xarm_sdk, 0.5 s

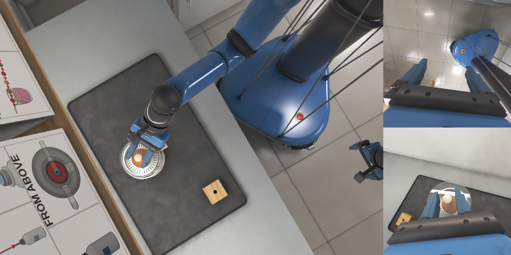R 626 -338 219, 75 -1 -66, -1 -100 0, 38. L 274 273 56, 3 1 -100, -54 -84 -2, 94. Base. Camera 577 -200 1354, -9 -5 -99, -51 86 1
right.set_servo_cartesian([626.4, -337.9, 218.6, 180.0, -48.6, -0.7])
right.set_gripper_position(342)
left.set_servo_cartesian([274.3, 272.7, 56.1, -178.7, -1.3, -32.6])
left.set_gripper_position(850)
base.move(0.0, 0.0, 0.0)

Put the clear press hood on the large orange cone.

right.set_servo_cartesian([558.7, -337.5, 269.3, 179.9, -48.6, -2.5])
right.set_gripper_position(631)
left.set_servo_cartesian([274.4, 272.7, 56.1, -178.7, -1.3, -32.6])
base.move(0.0, -0.1, 0.0)
